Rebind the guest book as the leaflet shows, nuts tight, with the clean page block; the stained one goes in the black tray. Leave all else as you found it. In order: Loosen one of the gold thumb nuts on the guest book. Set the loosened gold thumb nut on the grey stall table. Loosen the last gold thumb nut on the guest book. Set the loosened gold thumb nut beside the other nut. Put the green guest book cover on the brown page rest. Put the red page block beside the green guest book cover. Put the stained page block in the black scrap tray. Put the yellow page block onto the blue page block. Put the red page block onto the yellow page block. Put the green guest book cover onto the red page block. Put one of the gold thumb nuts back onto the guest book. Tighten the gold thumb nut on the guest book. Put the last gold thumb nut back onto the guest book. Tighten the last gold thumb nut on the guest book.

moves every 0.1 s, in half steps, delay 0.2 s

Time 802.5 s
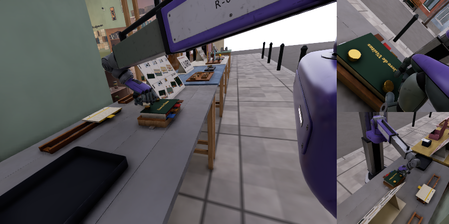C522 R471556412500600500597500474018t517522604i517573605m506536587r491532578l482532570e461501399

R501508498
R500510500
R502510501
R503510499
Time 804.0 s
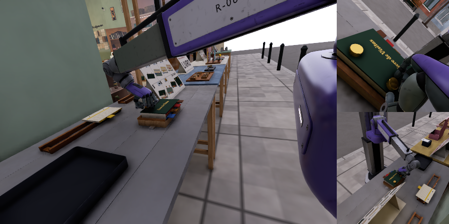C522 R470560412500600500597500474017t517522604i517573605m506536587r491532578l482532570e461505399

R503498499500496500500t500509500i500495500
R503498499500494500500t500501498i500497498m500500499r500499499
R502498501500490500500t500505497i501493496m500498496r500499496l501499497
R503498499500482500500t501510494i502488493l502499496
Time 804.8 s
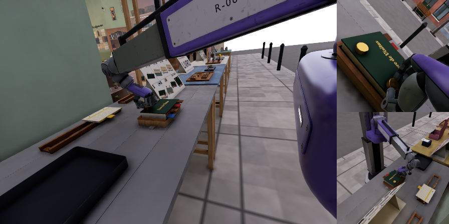C522 R471560412500600499600500498004t518530603i518565604m507534582r491530574l483531565e462504393

R504500502500396500500t501513494i501487493m500499496r500499496l501499496
R505500502500386500500m500499496r500499496l501500496
R504500502502384501500m500499496r500499496
R504500502502382501500m500499496r500499496l500500498
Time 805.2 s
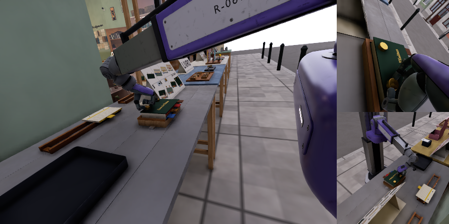C522 R471559412500600499577501563003t518530604i518564604m507532577r492529570l484530560e472503378

R503500503502384501500m500500496r500500496l500501498
R503500503501384503500
R501500503501388503500
R501500503501396503500m500501498r500500497
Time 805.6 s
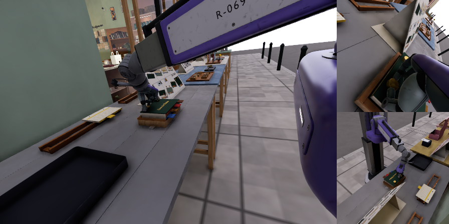C522 R472559413501600499501501600003t518530604i518564604m507532572r492529566l483531557e493503370

R501500503501404503500
R501500503501410503500
R501500503500412504500
R498500504498412504500
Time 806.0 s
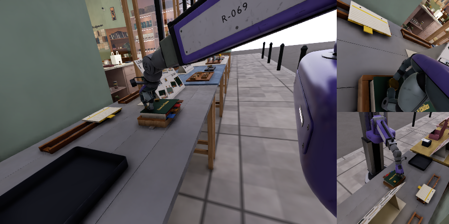C522 R472559413502600500434501575003t518531604i518565604m507533570r492529565l483531556e507502376

R498500504498402504500
R497500501498392504500
R497500501497384503500
R497500501497384503500
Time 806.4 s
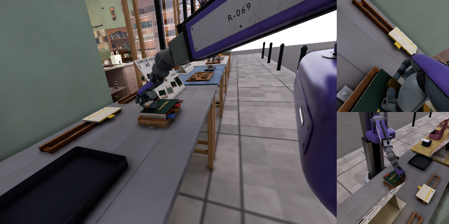C522 R471559413501600501401501513003t518530604i518564604m507533570r492529565l483531556e512503393

R496500498497384501500
R496500498497382501500
R498500499496384500500
R499500497496384500500
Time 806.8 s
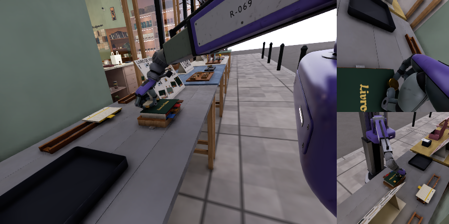C522 R471559413500600502426501433003t518530604i518564604m507533570r492529565l483531556e502503413

R499500497496384498500
R499500497497386497500
R499500497496422498500
R501500498496466498500
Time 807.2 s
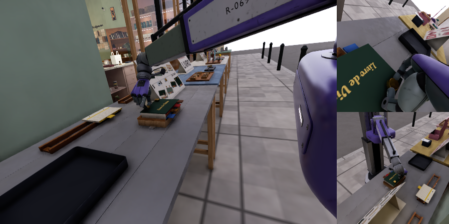C522 R470559413499600501500501400003t518530604i518564604m507533570r492529565l483531556e482504420

hold
hold
R501500498498504499500t500511495i502489495
R501498498498506499500t500505498i501495498r500500499
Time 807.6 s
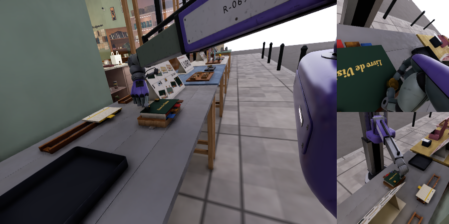C522 R470559413500600500516500401003t518530604i518565604m507533570r492529565l483531556e478504420

R501498498498510499500t500499500i500501500r500500501
R503498499500520500500r499500500
R502496501500554500500t500499500i500501500r500500499
R501496503500590500500t500499500i500501500r500500499
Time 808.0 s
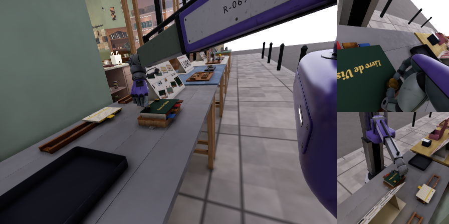C522 R470559413500600500507500400005t518529604i518566605m507533570r492529565l483531556e480504421

R504496502500610500500t500497500i499502500
R504496502499614502500t499494501i499505500m500500504r500500502l500500502
R504498502499614502500t499495500m500501510r500501505l499500505
R504498502502612501500t500498499m500502511r500501505l499500509
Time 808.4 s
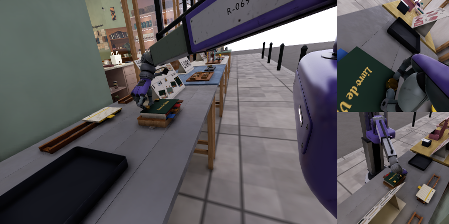C522 R470559413501600500439500421010t518526604i517569605m507533571r492529566l483531557e497504417

R504496500502614501500t500500499m500502510l500499508
R506496501501614503500m500502507r500501503l500501507
R504498500504612502500r499501503
R505498498504612502500m499501503r499501503l500502504
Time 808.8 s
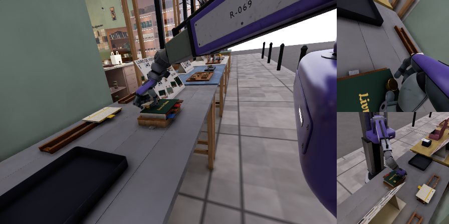C522 R471559414501600499400501492015t517524604i517572605m507535583r492530572l482531565e511503400

R503496497504604502500m499501502r499501503
R503498497502596501500r500501503
R502498496503590499500m500501501l501500502
R502498496503590499500r500500502
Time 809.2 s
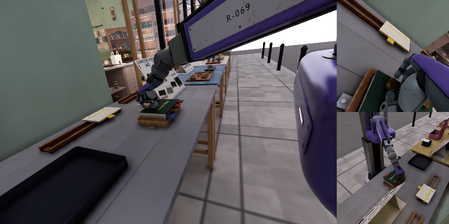C522 R472559413501600498423501563015t517524604i517572605m506536586r491531576l481532569e510502380

R501498498503590499500
R500498500503600499500l500500501
R498496499503610499500
R498496499503612497500
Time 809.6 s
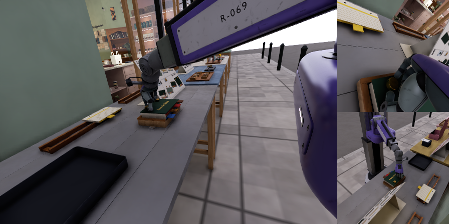C522 R472559413500600498481502598015t517524604i517572605m506536587r491531578l482532570e498502370

R501496498503614497500
R501498498502612496500
R498498499499612497500
R496498498499614497500
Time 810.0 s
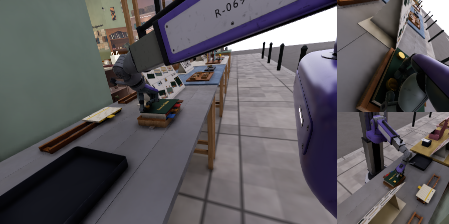C522 R472559412499600500559501581015t517524604i517572605m506536587r491531578l481532570e478503373

R498498499499614497500
R498498499499612497500
R497496501499606497500
R499496502498566499500
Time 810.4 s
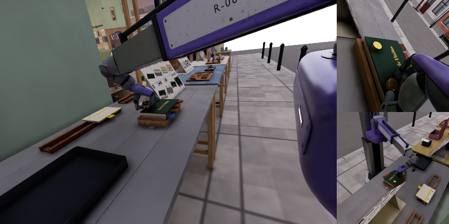C522 R471559412499600501599501510015t517524604i517572605m506536587r491531578l481532570e463504389

R502496501496526498500
hold
hold
R502500501500500500500
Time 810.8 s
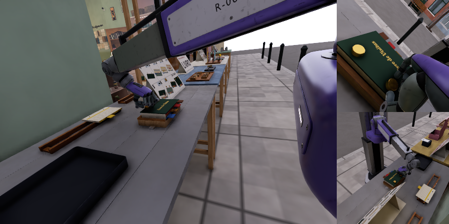C522 R471559412500600500598500481015t517524604i517572605m506536587r491531578l481532570e461504397

hold
Rt500503500i500497500
R503502499500498500500t500507500i501493500
Rt500510500i501490499
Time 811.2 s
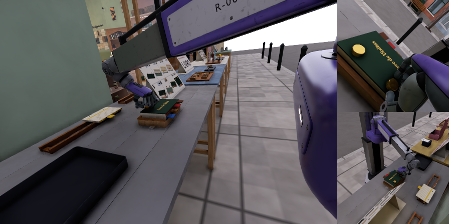C522 R471559412500600500598499481015t517524604i517572605m506536587r491531578l481532570e461504398

R503500499500496500500t500501500i500499500r500500499
R502498501499492502500t500503498i500498498m500499497r500499497l501500498
R502500501499490502500t500507496i501494496m500498496r500499496l502499496
R503498499502466501500t501509496i502491495m500498496r500499496
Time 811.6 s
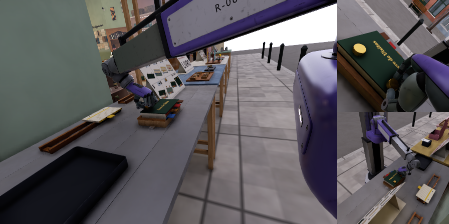C522 R471559412500600500599500484008t517529604i518567605m506536586r491531578l482532570e461504397

R504498500502426501500t501509497i502490496m500498496r500499496l502500496
R506498501500398500500t501510496m500498496r500499496l502500496
R504498500500390500500m500499496r500499496l501500496
R506498501502386501500t500511496m501499496r500499496l501499496
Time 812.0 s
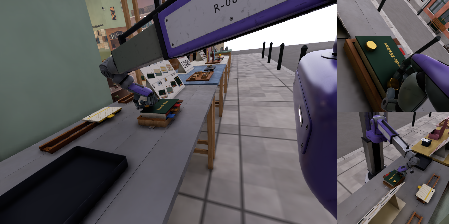C522 R471560412500600499595500530005t518530604i518565604m506534581r492530573l483531564e465504385

R506498501502386501500m501499496r500499496l500499496
R506500501502388501500m500499496r500499496
R505500502502388501500m500499496r500499496l500500498
R504500502501390503500m500499496r500500496l501501498
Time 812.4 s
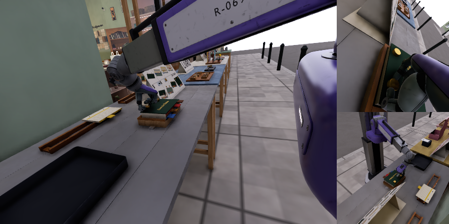C522 R471559413501600499541501591004t519530604i518565604m507532576r492529569l483530559e482503371

R503500503501396503500
R503500503501398503500m500500497r500500497
R503500503501404503500
R503500503501408503500m500501498r500500497
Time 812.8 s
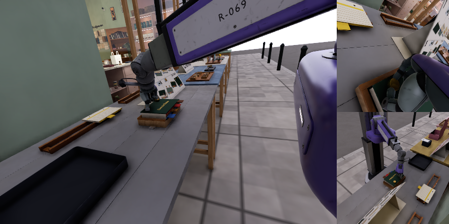C522 R471559413501600499465502594003t518530604i518565604m507531572r492529566l484531557e501502372

R502500505501408503500
R500500504500406504500
R498500504498402504500
R498500504498396504500
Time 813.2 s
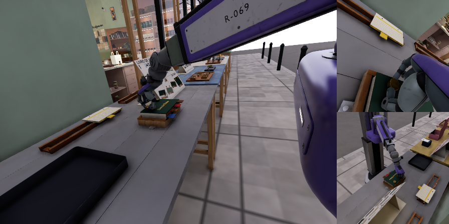C522 R471559413502600500414501550003t518530604i518565604m507532570r492528565l484531557e511502383

R498500504498390504500
R497500503498388504500
R495500502497386501500
R496500500497388501500
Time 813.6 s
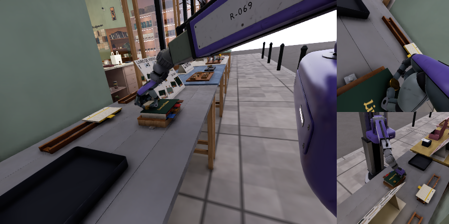C522 R471559413501600501404501473004t518530604i518565604m507532570r492528565l484531557e509503403

R496500498497388501500
R498500499498386499500
R499500497498388499500
R499500497496388498500
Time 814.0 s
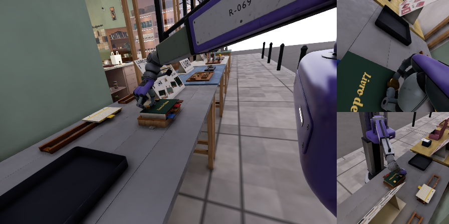C522 R471559413499600501454501411004t518530604i518565604m507532570r492528565l484531557e494504418

R497500497497408497500
R499500497499452497500
R499500497498486499500
hold
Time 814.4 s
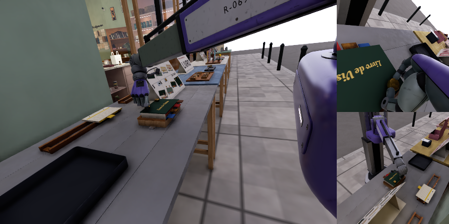C522 R470559413500600501514501401004t519530604i518565604m507532570r492528565l484531557e478504420

R501500498
Rt500506498i501495498r500500499
R501498498500502500500t500501500i500499500r500500499l500500501
R501498498500506500500t500499500i500501500r499500500l499500500
R501498498500510500500r499500500l501500500
R501496498500532500500t500499500i500501500r500500499l501500500
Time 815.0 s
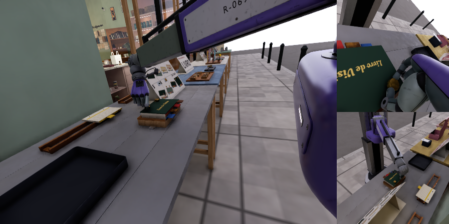C522 R470559413500600500514500401004t519530604i518566605m507532570r492528565l483531557e478504420

R502496501500570500500t500498500i500501500r501500500l501500500
R504496502500600500500t499495500i499505500
R504498502500612500500t499494499m500501508r500501505l500499505
R504498502499614502500t499497499m500502509r499501506l499500509
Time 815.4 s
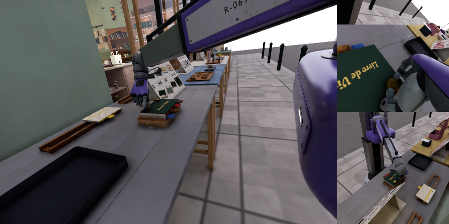C522 R470559413501600500478500402007t519528604i518567605m507532570r492528565l484531556e489504420

R504496502501614503500t499499500m499502509l499500506
R504496502502612501500m499503508r499501503l499502508
R504498500502612501500m499502507r500501503
R506498501502614501500m500501503r500501503l500501506
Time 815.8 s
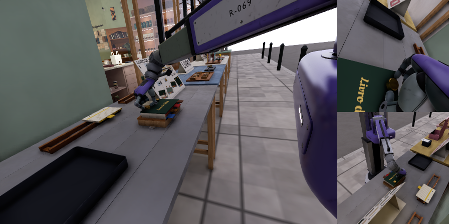C522 R470559413501600499413501451014t518524604i517571605m507534579r492529572l482531563e507503408

R507498499504614502500m500501503r500501503
R503496497504608502500m500501502r500501503l500501502
R503496497504598502500l500501502
R503498499503592499500
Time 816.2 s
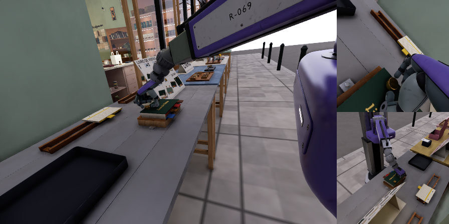C522 R471559414501600498405501532015t517524604i517572605m506536585r492531576l482532569e512502387

R501498498503590499500m500500501
R499498497504590500500
R501498498503594499500
R501496498503604499500
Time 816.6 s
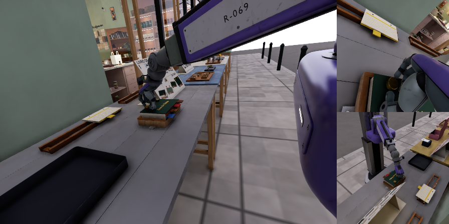C522 R472559413500600498446502584015t517524604i517572605m506536586r492532578l482532570e505502373

R501496498503610497500
R500496500503612497500
R500498500502612496500
R498498499502612496500
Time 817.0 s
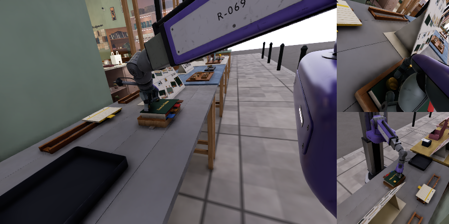C522 R472559412499600499520501598015t517524604i517572605m506536587r492532578l482532570e487502370

R498498499499612497500
R498498499499612497500
R498498499499612497500
R498496499499612497500
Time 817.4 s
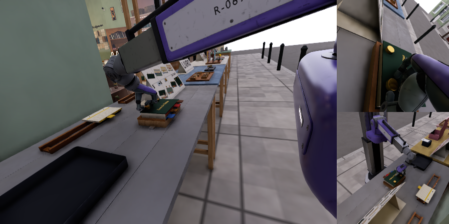C522 R471559412499600500586501551015t517524604i517572605m506536587r492532578l482532570e468503382

R499496502496592498500
R499496502496548498500
hold
R503498499
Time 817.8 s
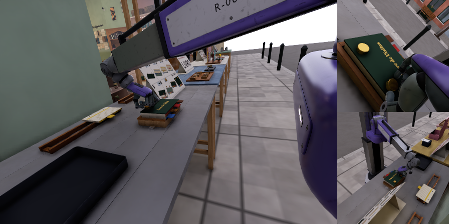C522 R471559412500600501599500483015t517524604i517572605m506536587r492532578l482532570e461504397

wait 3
R503498499
hold
hold
Rt500502500i500499500
R502502501500498500500t500505500i500496500
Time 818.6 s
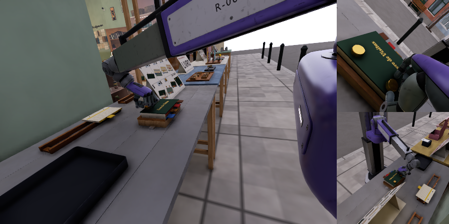C522 R471559412500600500598500481015t517524604i517572605m506536587r492532578l482532570e461504397

R502502501500496500500t500508500i500492500
R501500498500496500500t500504500i500496500
R501498498500492500500t500497500i501495500
R503498499500482500500t500497499i500499500
R504498500501446503500t500502498i501495498m500499498r500499498l501500499
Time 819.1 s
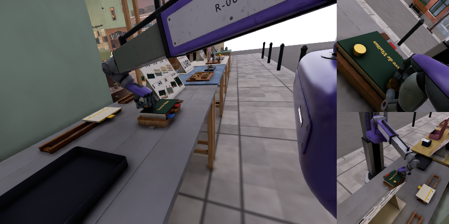C522 R471559412501600500599499484008t517528605i518566605m506536587r492532578l482532570e461504397

R504498500501410503500t500508497i501492496m500498496r500499496l501499496
R504498500500392500500t501510497i502490495m500498496l502499496
R504498502503388499500m500498496r500499496l502499496
R504498502502388501500t500510497i502489495m500498496r500499496l502500496
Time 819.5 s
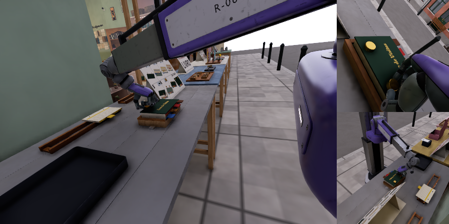C522 R471559412500600499595501531006t518528603i518564604m506535584r492531576l482532568e467504383

R504498502502388501500m500499496r500499496l501499496
R504498502502386501500t500510496m500499496r500499496l501499496
R504498502501388503500m501499496r500499496l500499496
R504500502501392503500m501499496r500499496
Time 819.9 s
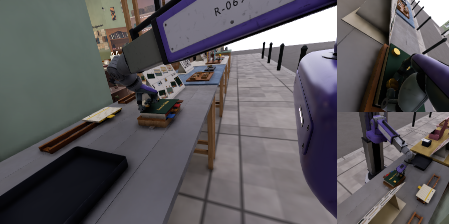C522 R472559413501600499541501591004t518529604i518564605m506533579r492530572l484531562e485503370

R504500502501396503500m500499496r500499496l500500498
R504500502501402503500m500499496r500499496l500501498
R503500503501408503500
R501498503501410503500m500500497r500500497
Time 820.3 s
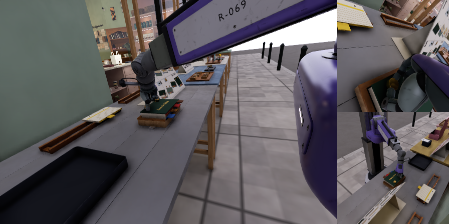C522 R472559413501600499464502593003t518530604i518564605m507532575r492528568l483530559e503502373

R501498503501408503500
R501498503500406504500
R499498502498400504500m500501498r500501498
R499498502499392502500
